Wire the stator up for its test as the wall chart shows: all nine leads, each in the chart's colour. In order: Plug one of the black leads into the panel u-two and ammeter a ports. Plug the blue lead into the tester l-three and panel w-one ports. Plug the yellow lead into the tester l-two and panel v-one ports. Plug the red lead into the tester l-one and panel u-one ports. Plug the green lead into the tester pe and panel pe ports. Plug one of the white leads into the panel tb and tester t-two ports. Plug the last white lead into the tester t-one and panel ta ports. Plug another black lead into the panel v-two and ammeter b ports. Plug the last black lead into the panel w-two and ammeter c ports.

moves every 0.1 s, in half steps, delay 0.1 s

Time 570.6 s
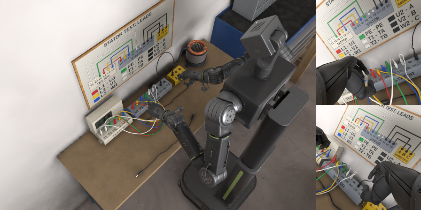C558 R536837500456589507423458548009t515524591i515555591m505537562r492534555l482533550e635820529 L496846461478588543577543452008t515476591i515446591m506463562r492466555l482467550e562826366

R593512587515516493500 L508490497491508515500
R594512589515516496500e599446530 L506490498491508515500
R593514587515516496500e594438526 L507492499491510515500
R591514589515516496500e590432521 L506492498491508515500
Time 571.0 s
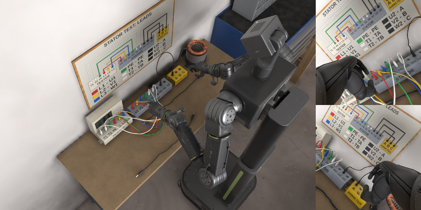C558 R553839516459589519427455551009t515524591i515555591m505537562r492534555l482533550e653812534 L497844460472588539569547445008t515476591i515446591m506463562r492466555l482467550e561825365

R591512589516516495500e585428515 L506492498491508515500
R592510586516516495500e580424512 L506490498491508515500
R592510586515516496500 L506492498489510516500
R585510581515514496500 L506492498491508515500
